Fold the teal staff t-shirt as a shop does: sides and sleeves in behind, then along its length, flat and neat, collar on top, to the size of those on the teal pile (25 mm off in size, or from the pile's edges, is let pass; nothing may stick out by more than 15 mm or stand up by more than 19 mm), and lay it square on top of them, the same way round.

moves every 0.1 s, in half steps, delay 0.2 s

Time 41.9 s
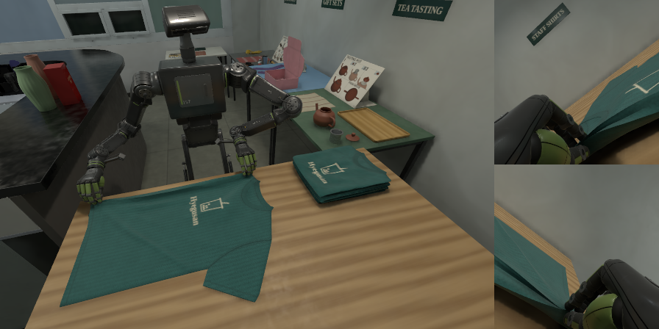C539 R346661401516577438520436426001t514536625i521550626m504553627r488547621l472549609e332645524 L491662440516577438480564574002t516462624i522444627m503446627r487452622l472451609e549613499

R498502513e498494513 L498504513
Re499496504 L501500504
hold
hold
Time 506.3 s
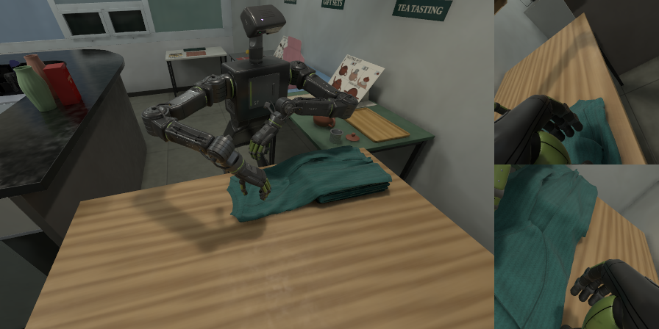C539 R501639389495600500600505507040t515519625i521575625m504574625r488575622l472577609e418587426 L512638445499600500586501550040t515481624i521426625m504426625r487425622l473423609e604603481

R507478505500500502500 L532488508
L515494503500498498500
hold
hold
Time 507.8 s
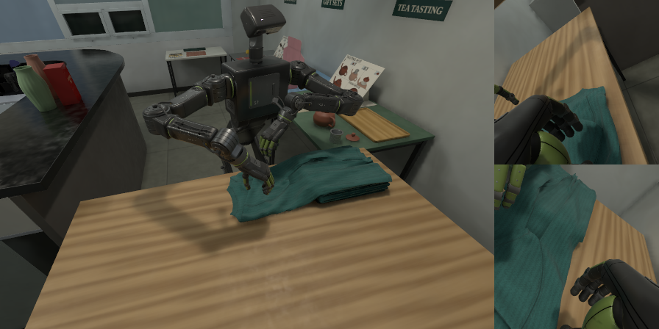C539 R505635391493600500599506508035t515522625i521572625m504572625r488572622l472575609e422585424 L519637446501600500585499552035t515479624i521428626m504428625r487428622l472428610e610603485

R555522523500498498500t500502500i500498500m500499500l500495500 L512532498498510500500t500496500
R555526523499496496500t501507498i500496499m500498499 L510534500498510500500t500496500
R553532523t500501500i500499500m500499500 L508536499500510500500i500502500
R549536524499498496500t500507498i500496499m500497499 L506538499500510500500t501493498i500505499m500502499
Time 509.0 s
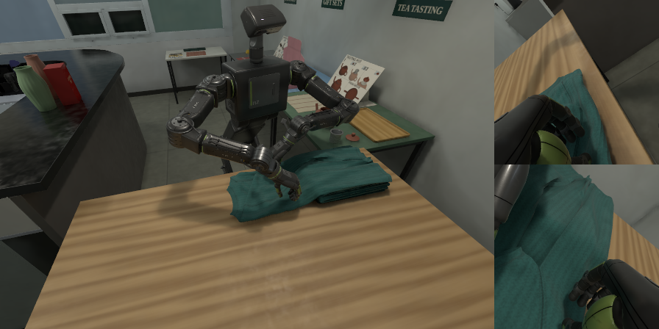C539 R533659402499600500599501515023t515528625i521565625m504566625r488566622l472568609e440596418 L523660445500600500593500536022t515471624i521435625m504435626r487434622l472432610e611615491

hold
hold
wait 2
R498496502
hold
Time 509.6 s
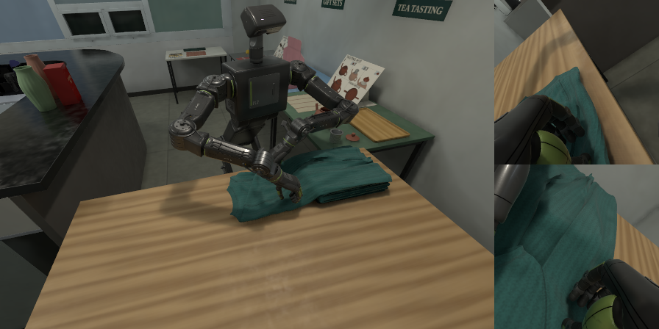C539 R534661402500600500599500515023t515528625i521565625m504566625r488566622l472568609e440597418 L523661444500600500594500535022t515472624i521435625m504435626r487434622l472432610e611615491

R500498502
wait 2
R500518502 L500520502
R500536502 L500540502
R500528502 L501530504
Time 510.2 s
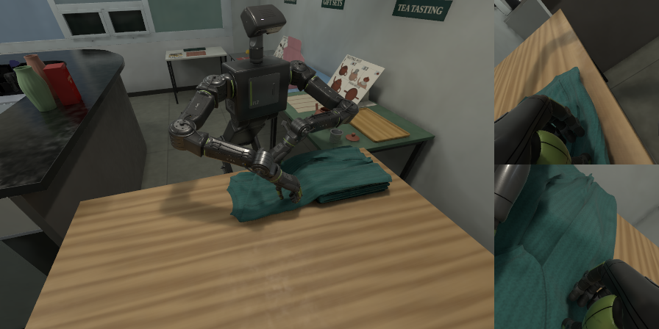C539 R534661402500600500599500515023t515528625i521565625m504566625r488566622l472568609e440598418 L523661444500600500594500535022t515472624i521435625m504435626r487434622l472432610e610616491

hold
R498502502498500500500t500501500 Li500499500
hold
hold
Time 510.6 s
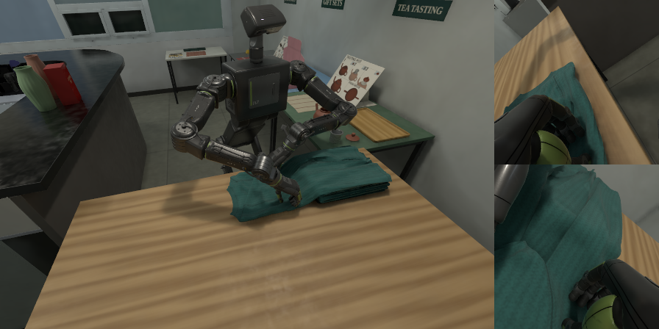C539 R534666402500600500599500515022t515528625i521565625m504565625r488566622l472568609e441600418 L523666445500600500594500535022t515472624i521435625m504435625r487434622l472432610e610618492

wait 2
Li500499501m501500500
Rt501501499
hold
Ri500500501
Rm500501500 Li500498500m500499500
Rm499500500r500494500l500494500
R500502500t500505499i500498499m500498500 L501504504
R499502496 L499502506m499499500
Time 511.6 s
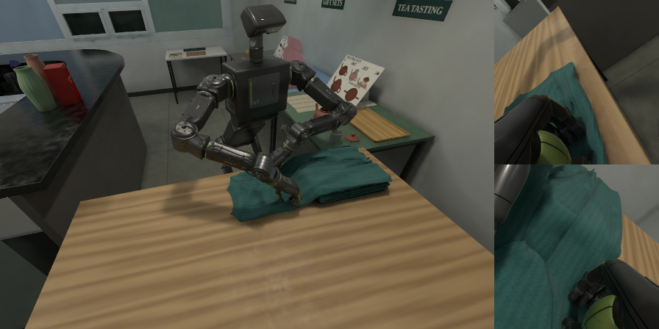C539 R534666402500600500599500515022t515528624i521565626m504565625r488565622l472567609e441600418 L523666445500600500594500535022t515472624i521435625m505435625r487434622l472432610e610618492

R501502494 L498502513t500499500
R503502491t500501500r500499500l501499500 L497502517
R502502487t500499501 L495502519
R501502486i500501500 L495504519
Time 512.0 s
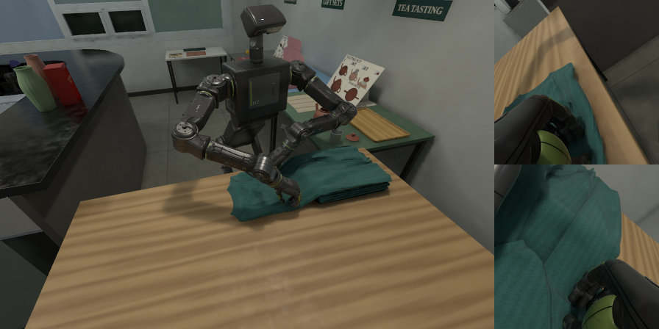C539 R534666401500600500599500515016t516532623i521563625m504563625r488560621l472562609e442600418 L523666446500600500594500535022t514471624i521435625m504434625r487434622l472432610e610618493

R502502487r500499500l500499500 L497504519m500501500
R502502487t499499500 L497502519m500501501
R502502489 L497502517t502501501
R501502494 L497504515
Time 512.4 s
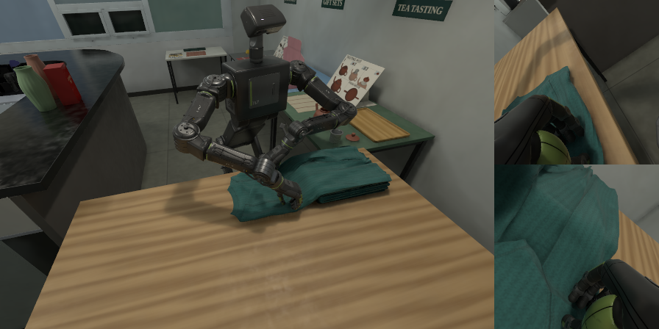C539 R535666398500600500599500515017t517531624i521563624m504563625r488559622l473561609e443600418 L522666449500600500594500535021t514471624i521434625m504435625r487434622l472432610e611619494

Lt503501500m501500500
Rt498499501i500501501 Lt503501500
Lt503502500m501499500
hold
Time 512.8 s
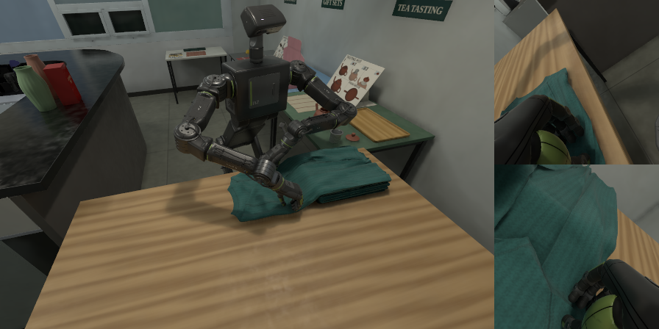C539 R535666397500600500599500515017t517531624i521563625m504563625r488559622l473561609e444601418 L522666450500600499594501535021t514471624i521434625m504435625r487434622l472432610e611619494

Ri500500501r500499500l500499500
Rt498500500m500499500r500498500l500498500
Li500500501
R498498500 L501500506t503509500i500492500m499491500r500493500l500493500
R498486500t498496500i500504500m500504501r499505501l499505500 L501488506t503516500i500486500m499484500r500489500l500489500
R496470501t499490500i500510500m500511501r500513501l500510501e495480497 L499476504t502516500i500485500m499484500
R494458501t499487500i500513499m500514500r500515500l500514501 L498464500t501512500i500490500m500493500
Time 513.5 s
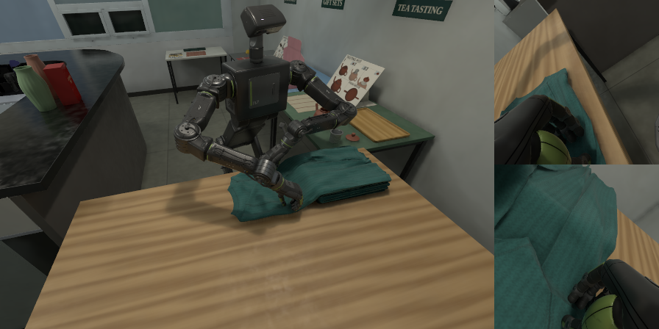C539 R535665397500600500599500515016t516531624i521563626m504562625r488557622l473559609e443600418 L522666450500600500594500535029t516475624i521431626m504430625r487430622l472428610e611618494

R490452502t500490500i500510500l500511500 L496458499t498501500i500499500m500501500e501474486
R479450498500498500500t500494500r500509499l501509499 L489454498t498496500i500503500m500504500
R466454494i500502500m500502500l500507499 L485456495500502500500t498495500i500504500
R458466491500498500500 L476462490
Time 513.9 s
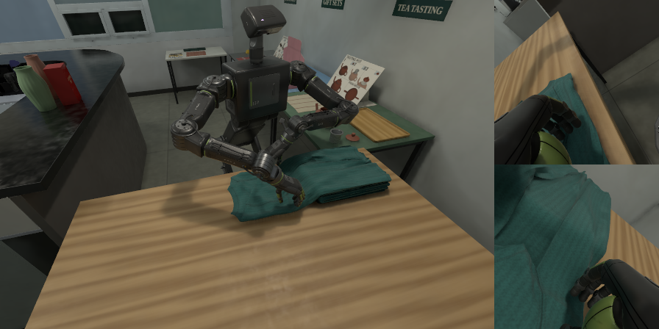C539 R533657397500600500599500515042t515518624i521576625m504576625r488572622l472574610e440595418 L521658450500600500594500535052t516488624i521420626m504421625r487423622l472421610e611614491

R454480490500498500500 L469470487500502500500
R453492488500498500500 L466484490500504500500
R455498488500496500500 L466494490
R462498491 L468498492500502500500
